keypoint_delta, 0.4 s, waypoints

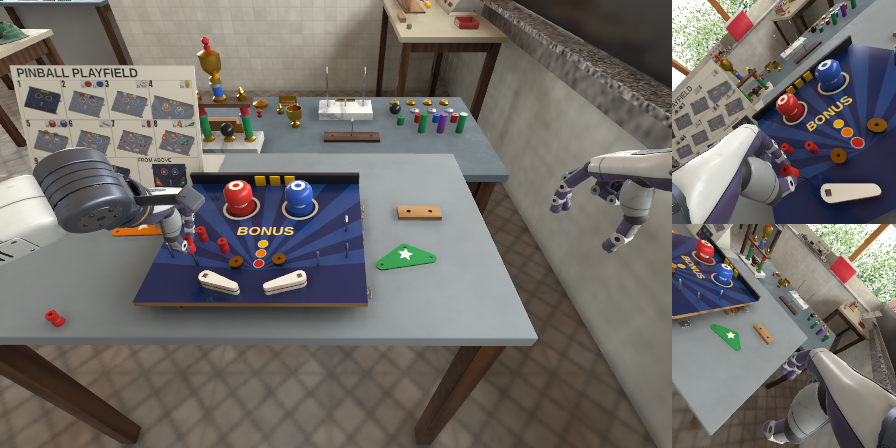R 352 323 338, 0 100 0, -32 0 95, 67, tips 15 5 125, 24 88 126, 6 88 125, -10 40 66, -21 39 60. L -257 417 391, -1 100 2, -1 2 -100, 4, tips 16 -33 124, 16 -58 125, 7 -45 63, -10 -43 56, -22 -42 51. Base. Head -13 44. Camera 1330, 0 70 72, 100 0 0

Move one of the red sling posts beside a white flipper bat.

R500500500502500496499501505t500500500r500500500l500500499 L500512500500500505500501496t501485495i502513496m500500500r500500500l501501501 B500500500
